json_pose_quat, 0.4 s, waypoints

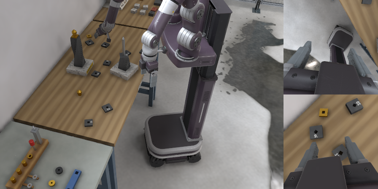R 529 -412 97, 31 -59 -74, -88 -47 0, 69. L 303 358 322, 1 0 -100, 29 -96 0, 94. Base. Camera 496 1361 1224, -11 -70 -71, -99 14 2
{"right": {"position": [0.529, -0.412, 0.097], "rotation": [0.187, 0.800, -0.480, 0.307], "gripper": 0.069}, "left": {"position": [0.303, 0.358, 0.322], "rotation": [0.000, 0.989, 0.149, 0.004], "gripper": 0.094}, "base": [0.000, 0.000, 0.000]}

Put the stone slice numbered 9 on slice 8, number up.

{"right": {"position": [0.614, -0.447, 0.040], "rotation": [0.190, 0.789, -0.497, 0.308]}, "left": {"position": [0.302, 0.358, 0.322], "rotation": [0.000, 0.989, 0.149, 0.003]}}
